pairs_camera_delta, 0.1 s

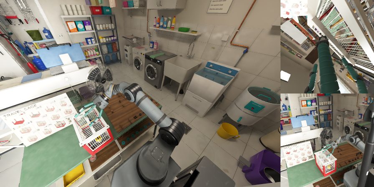R -401 182 665, -67 72 -16, 33 48 81, 114. Base. Camera 845, 0 -75 -66

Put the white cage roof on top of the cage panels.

position x=+1 y=+4 z=+3 rotation rx=+0.0 ry=+0.1 rz=+0.0 grip=-6 | base forward=+0 left=+0 turn_left=+0.0
